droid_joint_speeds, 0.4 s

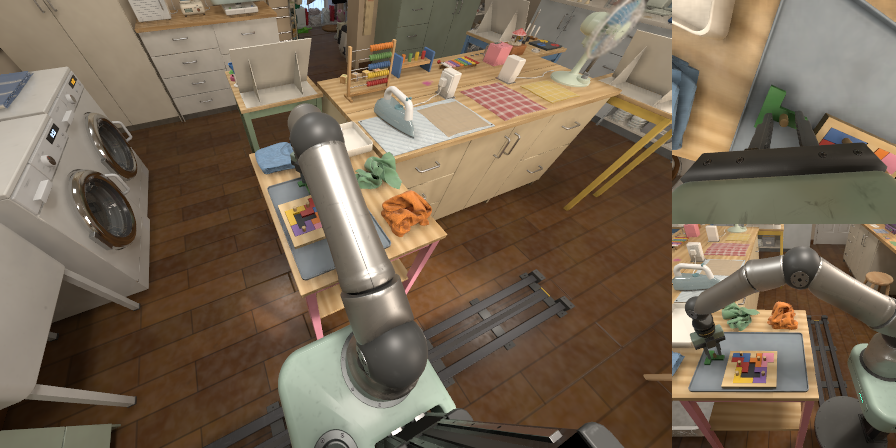R joints 0 55 -11 69 11 57 47, 686 -71 30, 0 0 -100, -86 -50 0, 32. Torso joints 460. Camera 1 120 683, 55 -25 -80, -41 -91 0

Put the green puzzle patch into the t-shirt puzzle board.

[0.00, 0.00, 0.00, 0.00, 0.00, 0.00, 0.00, 1.00, 0.000]
